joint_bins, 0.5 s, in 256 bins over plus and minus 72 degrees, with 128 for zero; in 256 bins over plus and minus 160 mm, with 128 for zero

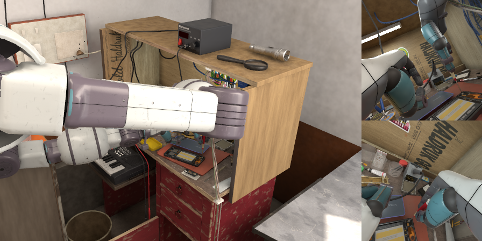R joints 93 22 -104 87 34 -70 99, 800 2 857, 8 0 -100, 96 -26 8, 0, tips 22 44 153, 25 70 155, 9 56 79. L joints 25 15 -20 92 -18 -11 42, 792 99 830, 71 -25 -65, -66 5 -75, 0, tips 24 -45 133, 27 -72 135, 9 -54 93. Torso joints 525. Base. Camera -74 -853 1592, 58 66 -47, 76 -65 3

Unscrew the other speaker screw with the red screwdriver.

142 135 109 122 160 194 55 0 128 128 128 128 128 128 128 128 128 128 128 128 128 128 128 128 0 128 128 128 128 128 128 128 128 128 127 128 128 128
